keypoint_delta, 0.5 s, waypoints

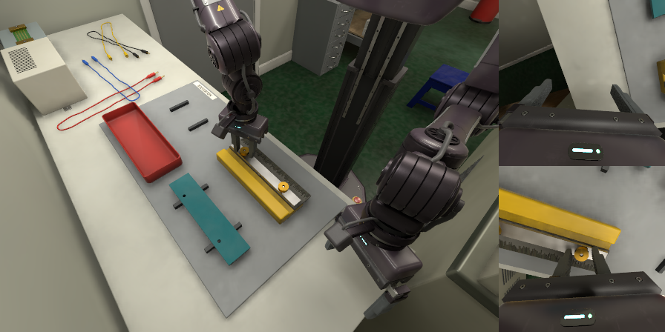R -18 500 427, 0 100 0, -89 0 47, 36. L 169 444 99, -12 96 -25, -28 21 94, 110. Base. Camera 554, -1 80 60, 100 1 0

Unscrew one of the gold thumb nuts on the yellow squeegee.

R500500501469500514532500481 L500500499499499501501502502 B500500500
